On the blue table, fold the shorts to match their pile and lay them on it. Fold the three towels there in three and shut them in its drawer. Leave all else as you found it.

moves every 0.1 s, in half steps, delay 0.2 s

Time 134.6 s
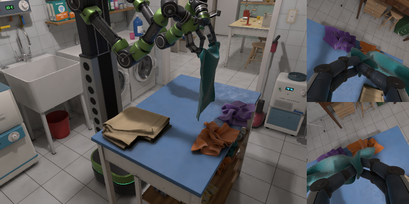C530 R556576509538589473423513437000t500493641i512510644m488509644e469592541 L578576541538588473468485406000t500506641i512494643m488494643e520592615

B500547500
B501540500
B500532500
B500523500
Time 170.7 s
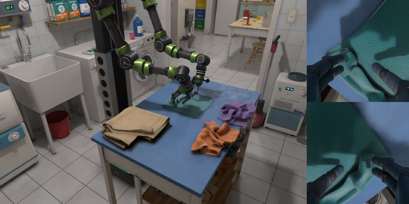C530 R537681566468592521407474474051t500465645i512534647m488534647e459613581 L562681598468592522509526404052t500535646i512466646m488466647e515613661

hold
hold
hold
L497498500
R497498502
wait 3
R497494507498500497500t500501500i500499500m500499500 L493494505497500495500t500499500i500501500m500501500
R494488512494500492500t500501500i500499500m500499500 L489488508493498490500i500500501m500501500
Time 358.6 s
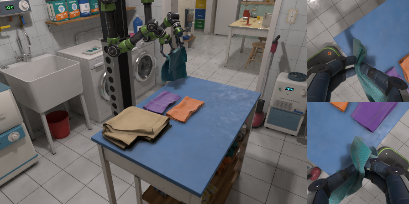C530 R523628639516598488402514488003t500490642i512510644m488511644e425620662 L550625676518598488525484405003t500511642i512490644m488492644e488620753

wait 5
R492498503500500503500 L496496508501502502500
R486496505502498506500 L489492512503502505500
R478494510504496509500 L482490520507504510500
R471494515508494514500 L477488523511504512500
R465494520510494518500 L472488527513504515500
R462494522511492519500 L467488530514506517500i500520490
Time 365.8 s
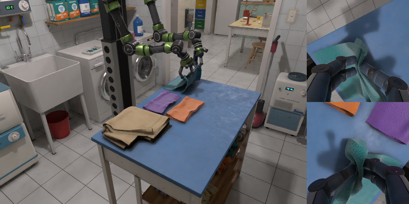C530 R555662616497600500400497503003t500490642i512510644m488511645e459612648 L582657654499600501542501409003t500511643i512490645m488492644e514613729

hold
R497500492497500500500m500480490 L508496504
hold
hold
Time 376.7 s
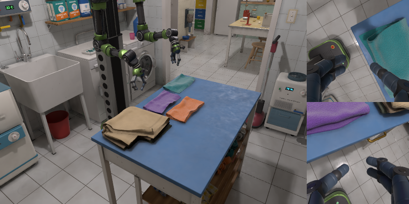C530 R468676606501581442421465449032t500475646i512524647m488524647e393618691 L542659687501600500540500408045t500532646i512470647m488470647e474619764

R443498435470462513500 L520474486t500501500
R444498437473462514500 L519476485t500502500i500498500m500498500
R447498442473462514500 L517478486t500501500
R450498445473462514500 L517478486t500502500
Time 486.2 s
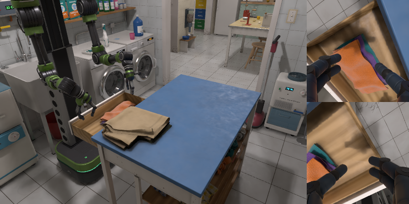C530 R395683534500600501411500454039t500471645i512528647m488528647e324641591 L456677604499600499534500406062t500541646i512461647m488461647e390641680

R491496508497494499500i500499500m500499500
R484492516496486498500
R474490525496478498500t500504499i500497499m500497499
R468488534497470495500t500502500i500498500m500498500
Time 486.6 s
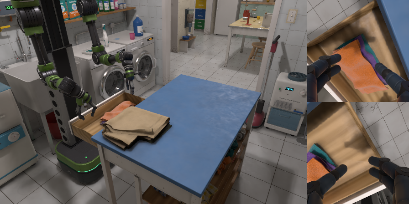C530 R394683535500600500412500453039t500471645i512528647m488528647e324641591 L456677604499600499534500406062t500541646i512461647m488461647e390641680

R461486542495464496500t500505499i500496499m500496499
R458486546494458495500t500501500i500498500m500498500
R455488548494456495500t500504499i500497499m500497499
R455490548495456496500t500501501i500499501m500499501
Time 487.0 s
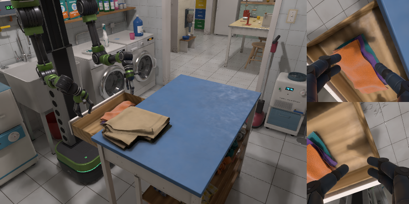C530 R388681541503600497423500436032t500475645i512524646m488524646e319642597 L456677604499600499534500406062t500541646i512461647m488461647e390641680

R457492547495456496500t500504500i500497500m500497500
R460494547495456496500t500500501i500498501m500498501
R460496547491456494500t500504499i500496499m500496499
R461498546488456494500t500500501i500499500m500499500
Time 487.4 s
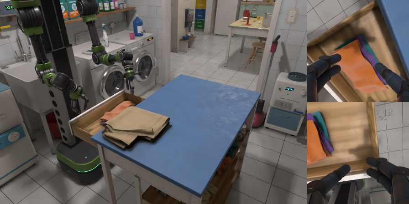C530 R382680548507600495439500421027t500478645i512522646m488522646e315642601 L456677604499600499534500406062t500541646i512461647m488461647e390641680

R461500549484458494500t500503499i500498499m500498499
R461504549483458492500t500500501i500499501m500499501
R462506550480460492500t500503499i500498500m500498500
R462508550480460492500t500501501i500498501
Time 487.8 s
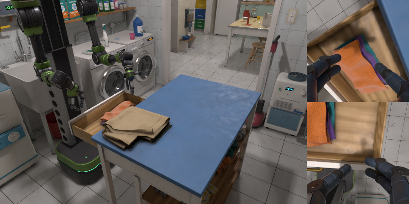C530 R376679555512599490460496408023t500480645i512520646m488520646e310642609 L456677604499600499534500406062t500541646i512461647m488461647e390641680

R464508549480460492500t500504499i500497499m500497499
R465510548483460492500t500501500i500498500m500498500
R467512544483458492500t500504499i500497499m500497500
R472514541483460492500t500500501i500499501m500499501
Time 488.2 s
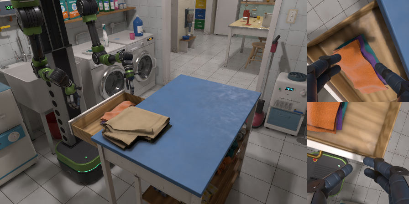C530 R370681563520596482482486403018t500482645i512518646m488518646e301640618 L456677604499600499534500406062t500541646i512461647m488461647e390641680

R477514537480460492500t500503499i500497499m500498499
R483516536480460492500t500500501i500499500m500498500
R487518533477462491500t500503499i500498499m500497499
R490522528473464492500t500501501i500498501m500499501
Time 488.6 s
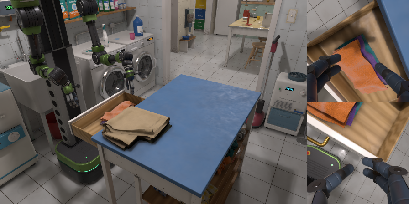C530 R366683570530593478506475403013t500485645i512515646m488515646e290635627 L456677604499600499534500406062t500541646i512461647m488461647e390641680

R492528527470466492500t500503499i500498500m500498500
R495532528468466493500t500508497i500494498m500494498
R497538527468468493500t500501500i500499500m500499500
R497542527468468493500t500505499i500496499m500496499
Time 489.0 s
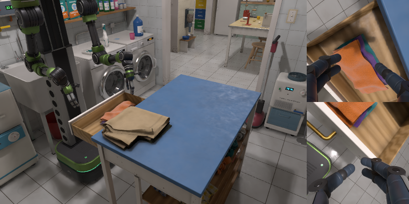C530 R365687574538588471522461410009t500487645i512513646m488513646e283632630 L456677604499600499534500406062t500541646i512461647m488461647e390641680

R498548526468468493500t500498501i500501501m500501501
R499552523470468492500t500505498i500495499m500495499
R502554520469468490500t500498501i500501501m500501501
R504554517467468491500t500505498i500496498m500496498
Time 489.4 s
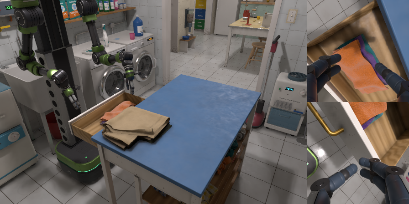C530 R365694578548580464535445424003t500490644i512511646m488511646e272627628 L456677604499600499534500406062t500541646i512461647m488461647e390641680

R511558512467470494500t500498502i500499501m500499501
R521560505466472497500t500500502i500498501m500498501
R529562497467474498500t500500502
R534558493469478497500t500503501i500496501m500496501
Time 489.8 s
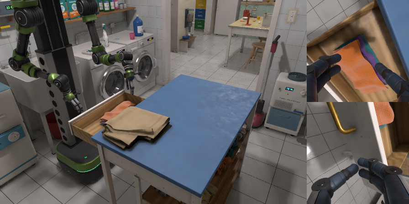C530 R367703580558571460545431443000t500492644i512508646m488508646e265625620 L456677604499600499534500406062t500541646i512461647m488461647e390641680

R530548491474482498500t500503499i500497499m500498499
R524536493482488498500t500513493i500489495m500489495
R514520495488492501500t500523486i500481490m500481490
Rt500525484i500480489m500480489
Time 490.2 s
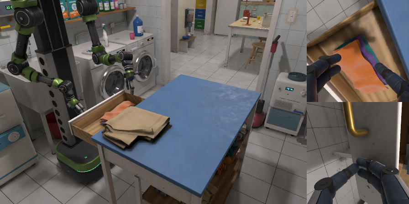C530 R372713578564563456550422461000t500494645i512505646m488505646e267628610 L456677604499600499534500406062t500541646i512461647m488461647e390641680

Rt500517490i500486493m500486493
R498500501500500500500t500509495i500492496m500492496
Rt500502499i500497499m500497499
Rt500496502i500502501m500502501
R502500499t500496501i500503501m500503501
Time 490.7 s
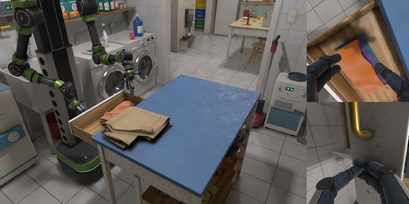C530 R373714578565562455551421465000t500499642i512502645m488502645e269630608 L456677604499600499534500406062t500541646i512461647m488461647e390641680

R507500495t500497501
R514502493499500498500
R523502487
R529502482498500497500
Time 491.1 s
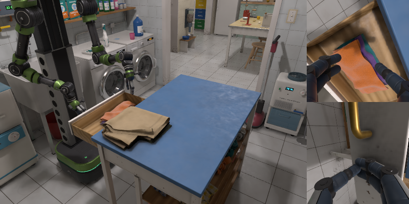C530 R374714578565562455551421465000t500496643i512504646m488504645e269630609 L456677604499600499534500406062t500541646i512461647m488461647e390641680

R533502477497500495500
R536504475495500493500
R541504472495500493500
R543502471495500493500
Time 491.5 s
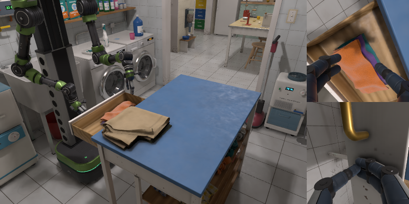C530 R378715575566560455549420466000t500496643i512504645m488504645e273632610 L456677604499600499534500406062t500541646i512461647m488461647e390641680

R543502471495500493500
R544502472494500492500
R544502472494500492500
R542502473494500492500
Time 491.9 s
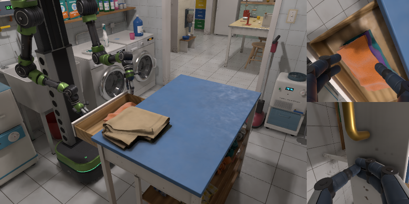C530 R385716570568556453546417468000t500496643i512504645m488503645e280635611 L456677604499600499534500406062t500541646i512461647m488461647e390641680

R541500472495500493500
R541500472495500493500
R543500471495500493500
R543502471494500492500
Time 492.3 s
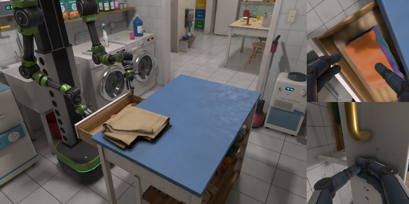C530 R392716566571552451542414471000t500496643i512504645m488503645e285637611 L455677604499600499534500406062t500541646i512461647m488461647e390641680

R544502472494500492500i500502501
R542502473494500492500m500502501
R541500472494500492500
R543500471494500492500
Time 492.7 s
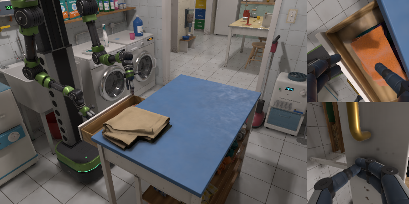C530 R397716561572548450539412473000t500496643i512504645m488503645e290638610 L456677604499600499534500406062t500541646i512461647m488461647e390641680

R543498471495500493500
R542498473495500493500t500498500
R539498476495500493500
R532498480
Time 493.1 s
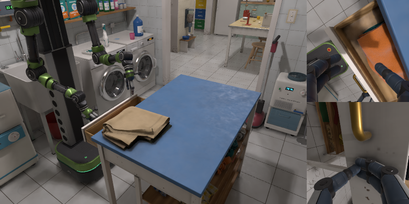C530 R405717556574543449535410476000t500496643i512503645m488503645e297640608 L456677604499600499534500406062t500541646i512461647m488461647e390641680

R525498483497500495500
R516498489t500499501
hold
R508498497
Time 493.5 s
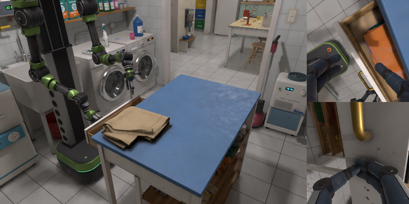C530 R410717553575540448533408477000t500495643i512503645m488503645e301641607 L456677604499600499534500406062t500541646i512461647m488461647e390641680

hold
hold
hold
R506498498499500498500
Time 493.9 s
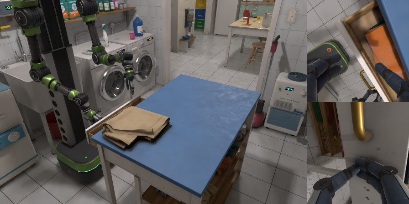C530 R411717552576539448532408477000t500495643i512503645m488503645e302641607 L456677604499600499534500406062t500541646i512461647m488461647e390641680

R511498495
R518498488498500497500
R523498484497500495500
R528500481497500495500i500502501
R531500478495500493500
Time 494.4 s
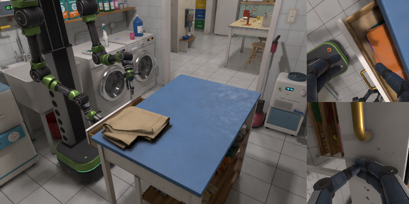C530 R412717552576539448532408478000t500495643i512503645m488503645e303641606 L455677604499600499534500406062t500541646i512461647m488461647e390641680

R535500476495500493500
R535500476495500493500
R535500476495500493500
R535500476
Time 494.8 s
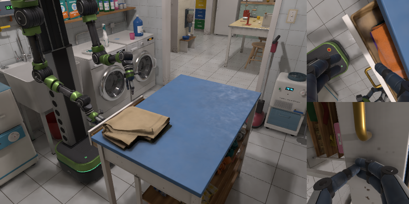C530 R416717548577535447529406480000t500495643i512503645m488503645e307642605 L456677604499600499534500406062t500541646i512461647m488461647e390641680

R535500476497500495500
R535498476495500493500
R535498476495500493500
R535498476495500493500
